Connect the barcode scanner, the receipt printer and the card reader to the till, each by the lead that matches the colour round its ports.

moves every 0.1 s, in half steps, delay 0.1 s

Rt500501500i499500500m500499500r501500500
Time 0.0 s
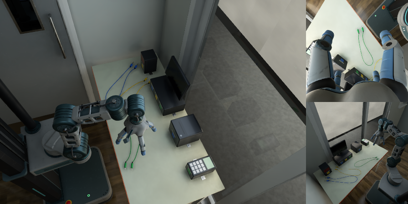C556 R492750367500600500463500593160t500407658i593500658m500593658r407500658e423704361

Rt500511501i497500500m500497500r503500500
Rt500533507i480500506m500476507r524500507
Rt500543505i479500505m500476506r524500506
Rt500536503i480500504m500476505r524500505
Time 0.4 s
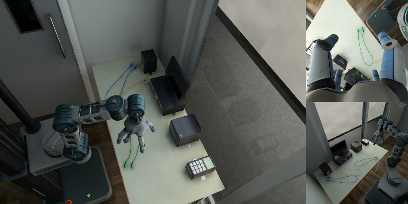C556 R492750367500600500463500593135t500428662i584500660m500582661r418500661e423704361

Rt500533499i487500502m500476503r524500503
Rt500528497i489500500m500476501r524500501
Rt500527496i491500499m500476499r524500499
Rt500526494i492500499m500476498r524500498
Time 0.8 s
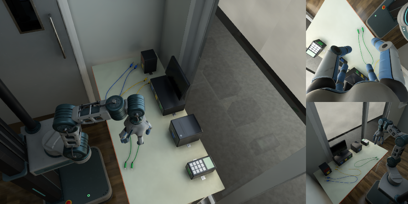C556 R492750367500600500463500593064t500470662i566500663m500553665r447500665e423704361

Ri492500499m500478497r524500496
Ri492500498m500481497r523500494
Ri492500498m500482496r523500493
Ri493500498m500483496r522500491
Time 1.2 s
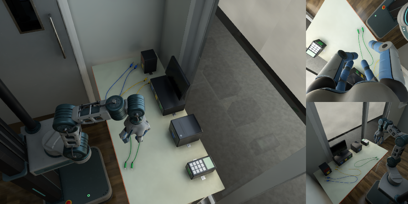C556 R492750367500600500463500593017t500492657i556500661m500528662r475500660e423704361

Ri493500498m500484496r521500490
Ri493500497m500487496r520500488 B500500503
Rr520500488 B500500511
Rr519500487 B500500522
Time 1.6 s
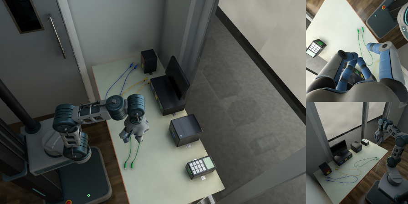C556 R492750367500600500462500593001t500492657i547500659m500511658r489500655e423704362

R500500502r519500488 B500500533
B500500543
R500500502r519500487 B500500551
B500500559
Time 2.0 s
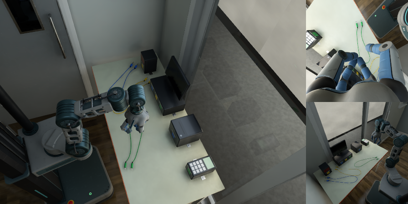C556 R492750381500600500453500588000t500492657i546500657m500511658r489500655e424704367

B500500565
R498500502 B500500571
B500500575
B500500578
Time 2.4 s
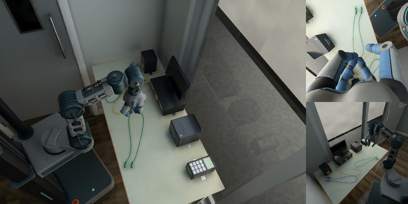C556 R488750407500600500436500577000t500492657i546500657m500511658r489500655e424704378

B500500579
B500500579
B500500578
B500500575
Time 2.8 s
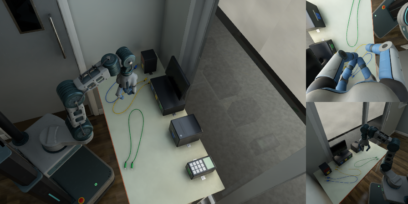C556 R476750435500600500419500559000t500492657i546500657m500511658r489500655e421704392

B500500570
B500500563
B500500556
B500500547
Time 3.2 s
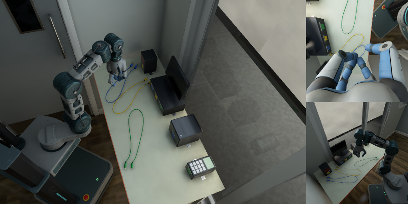C556 R461750456500600500409500541000t500492657i546500657m500511658r489500655e415704403

R502500500 B500500538
B500500528
R502500498 B500500518
hold
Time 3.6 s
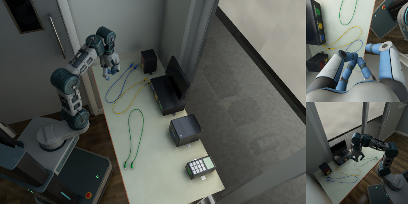C556 R452751466500600500405500531000t500492657i546500657m500511658r489500655e411704409

R502498498 B503500495
B509500481
B516500465
R502502502 B522499451
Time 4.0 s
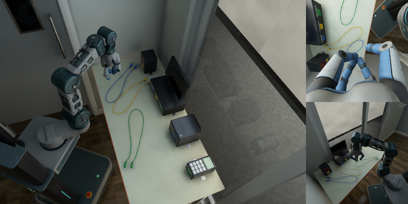C556 R455750466500600500406500534000t500492657i546500657m500511658r489500655e412704410

R502502500 B526498440
B530498434
R502500498 B532498431
B533498429
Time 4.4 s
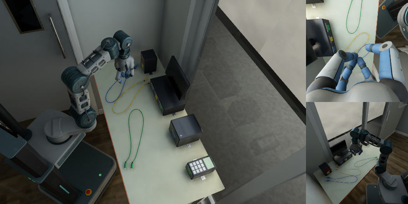C556 R476750459500600500414500551000t500492657i546500657m500511658r489500655e422704412

B533498429
B531498434
B527498441
B522499452
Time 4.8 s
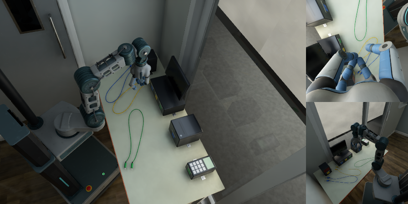C556 R497751446500600500426500568000t500492657i546500657m500511658r489500655e435704412

B517499465
R498500502 B511499479
B504500492
R498498502
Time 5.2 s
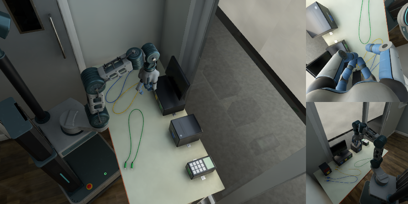C556 R506751439500600500433500574000t500492657i546500657m500511658r489500655e442704411

hold
hold
hold
hold
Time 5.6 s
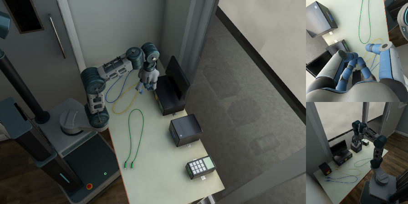C556 R505750440500600500433500574000t500492657i546500657m500511658r489500655e442704411

hold
R502502502500502500500
R505508508500508500500
R507516515500514498500
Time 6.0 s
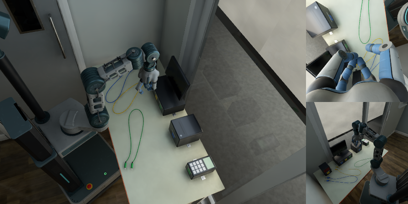C556 R506751440500600500434500575000t500492657i546500657m500511658r489500655e442704411

R510524523500522498500
R513532529502528498500
R515540537504534498500
R516548545504542498500
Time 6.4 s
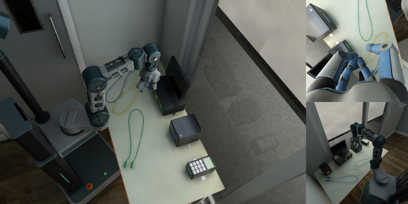C556 R508756445501600501448500585000t500491657i546500657m500511658r489500655e443704414

R515556551504548498500
R513562557506552497500
R508566562508556499500
R504570566510560499500
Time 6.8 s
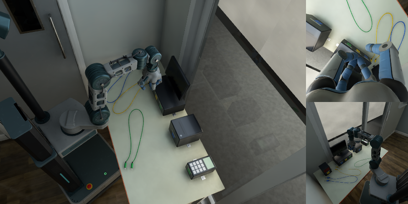C556 R511769457503600503482498598001t500491657i546500657m500511658r489500654e446705418

R498574568510564501500e516504525
R490576569510566503500e516506525
R484576568513566505500
R478576568515568507500
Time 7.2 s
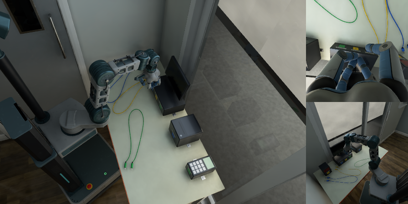C556 R511785471504600507528492596001t500491657i546500657m500511658r489500654e450706424

R472574567515568509500
R468570561513566511500
R463566558513564513500
R461562552511562513500e510506525
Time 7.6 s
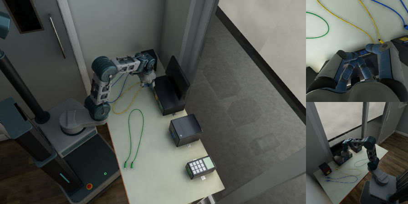C556 R505800485503599515571487570001t500491657i546500657m500511658r489500654e452707432

R460556546511558515500
R460548540509552515500
R461542536509546513500
R467536529507540513500
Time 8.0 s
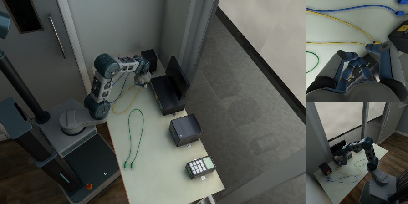C556 R496812495500598521594493535001t500491657i546500657m500511658r489500654e454708438

R474528521505534512500
R479522516505528510500r519500487
R481514512505518506500
R490506505502510504500
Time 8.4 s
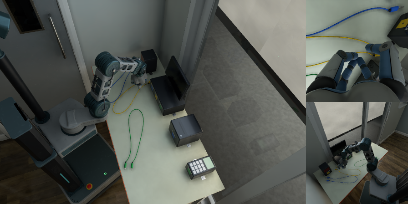C556 R491818500498597525599499511001t500491657i546500657m500511658r489500654e454709442

hold
R500502502
hold
R500500500
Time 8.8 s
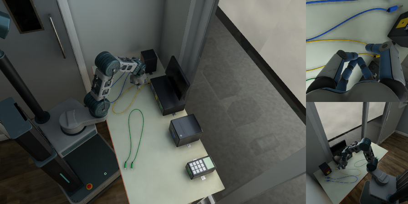C556 R490818500498597526600500509001t500491657i546500657m500511658r489500654e454709443

hold
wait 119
R506516503495504494500
R513534509489508491500
R515546513487510487500
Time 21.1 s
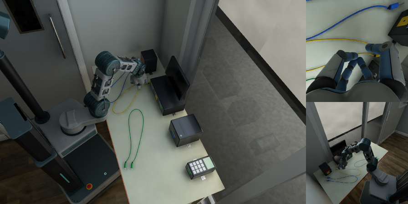C556 R491821501500597524600498507001t500491657i546500657m500511658r489500654e454710444

R517546510487510487500
R511538505491506491500
R504528504
R498518498
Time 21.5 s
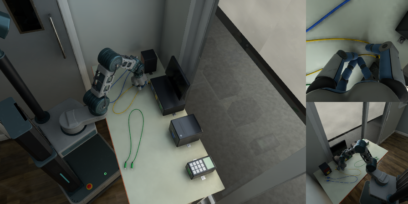C556 R494830502508598516600492502001t500491657i546500657m500511658r489500654e456713453

R487508495
R473504490
R459504486
R442504479r519500487
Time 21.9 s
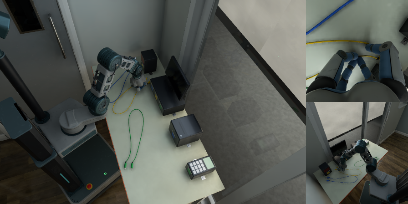C556 R491831501509598516600491502000t500492657i546500657m500511658r490500654e455713454

R431502474
R435494476e467484473
R450482481
R473466488
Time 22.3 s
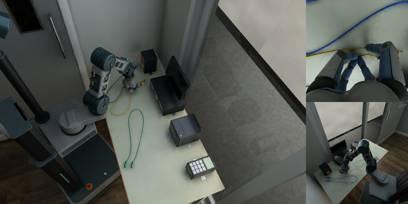C556 R478830497509598516600491502001t500491657i546500657m500511658r490500654e448709450

R490458497
R498472500
R502490500
hold
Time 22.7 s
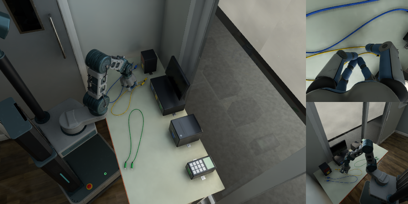C556 R476823496509598516600491502001t500491657i546500657m500511658r490500654e443707444

hold
Rt500490500m500509500r512500494
Rt500489500r519500487
Rr519500487
Rr518500485
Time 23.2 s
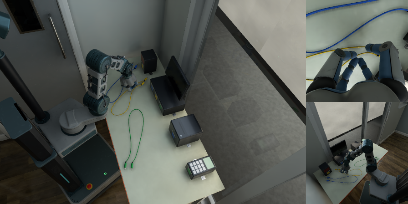C556 R476823496508598516600491502014t500483657i546500657m500517658r498500650e444707444

Rr516500484
Rr513500485
Rr509500487
Rr505500490
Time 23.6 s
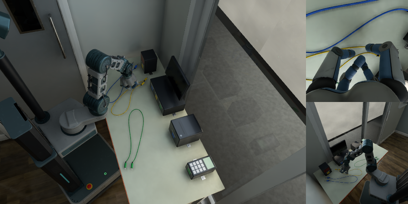C556 R476823496508598516600491502021t500480657i546500657m500520658r518500632e444707444

Rr503500491
Rr502500492
Rr502500492
Rr501500492
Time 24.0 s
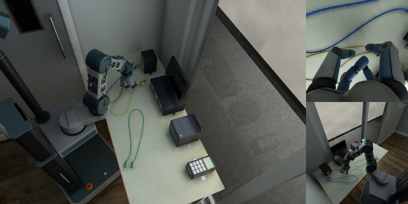C556 R476823496508598516600491502021t500480657i546500657m500520658r523500620e444707444

R500498502500502500500r501500492
R509492507498512502500r500500492
R522484516494524505500r500500492
R532476525491538509500r500500492
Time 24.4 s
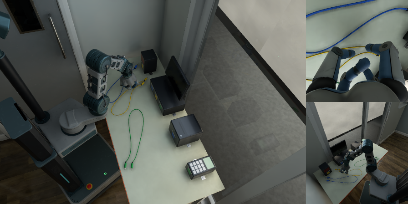C556 R476823496508598515600492498021t500480657i546500657m500520658r525500611e444707444

R541472530489548511500r499500492
R547468534487554511500r499500492
R550470536487556511500
R548480536487554511500
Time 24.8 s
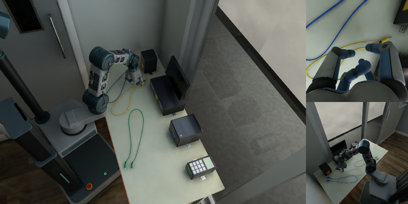C556 R485817502504600505594498467021t500480657i546500657m500520658r524500601e447709452

R547494532489546509500r500500499
R536516521492528505500
R521532510
R508524503500502500500
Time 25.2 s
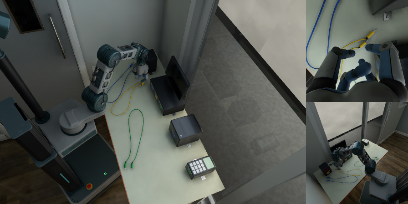C556 R494816508497600497579500438021t500480657i546500657m500520658r524500598e454715462

hold
R500500500
hold
R500504500
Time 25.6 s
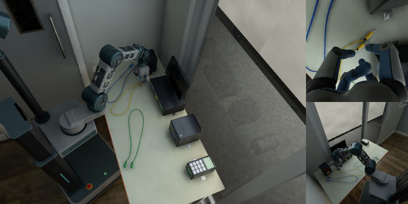C556 R495819508497600497578500438021t500480657i546500657m500520658r524500598e456717464

R500522502
R500540502
R500544500
R500536500
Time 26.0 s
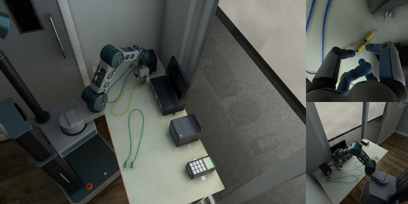C556 R495823509497600497578500438021t500480657i546500657m500520658r524500598e457718465

R500528500
R500520500
R500510500
Ri499500500
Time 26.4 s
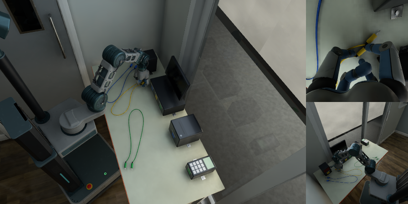C556 R495830509497600497578500438021t500480657i546500657m500520658r524500598e459721468

hold
Ri498500500
Rt500504501m500497500
Rt500505500i499500500m500493497
